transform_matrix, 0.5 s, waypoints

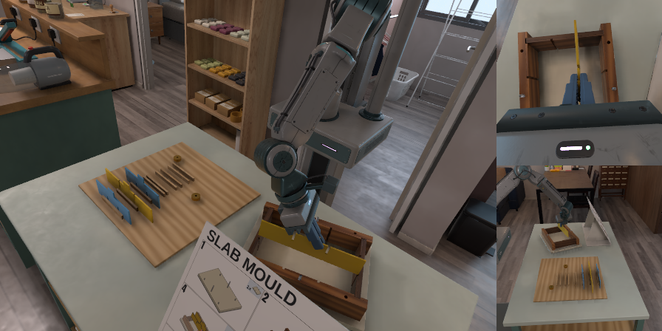R 533 316 930, -20 53 -82, 94 35 0, 3. Base. Camera 1005 471 1454, -63 -50 -59, -67 74 9
matrix: -0.287 0.936 -0.203 0.533 0.769 0.351 0.534 0.316 0.571 -0.003 -0.821 0.930; gripper: 0.003
base: 0.000 0.000 0.000

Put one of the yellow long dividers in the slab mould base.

matrix: -0.294 0.933 -0.207 0.532 0.766 0.360 0.532 0.319 0.571 -0.002 -0.821 0.918; gripper: 0.000
